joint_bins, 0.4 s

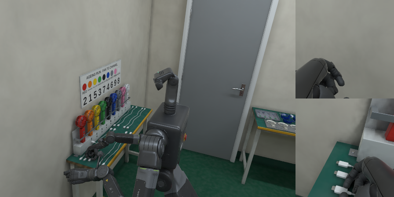R joints 21 12 -27 81 25 -49 36, 535 -67 0, 3 49 -87, 100 -7 0, 1, tips 18 34 106, 18 58 108, 6 44 68, -10 40 60, -21 39 54. L joints -9 40 -19 130 -22 -56 103, 437 248 163, 67 -33 -66, -66 -67 -34, 12, tips 17 -28 107, 17 -66 108, 7 -44 74, -10 -40 66, -22 -40 59. Torso joints 351. Base. Camera -197 1015 1023, 27 -88 -38, -94 -32 7

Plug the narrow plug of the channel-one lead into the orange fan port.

125 128 137 157 110 101 151 0 127 126 129 128 130 129 128 129 126 128 129 127 127 129 126 128 128 128 128 128 128 128 32 128 128 128 128 128 128 128 128 128 128 128 128 128 128 128 128 128 128 128
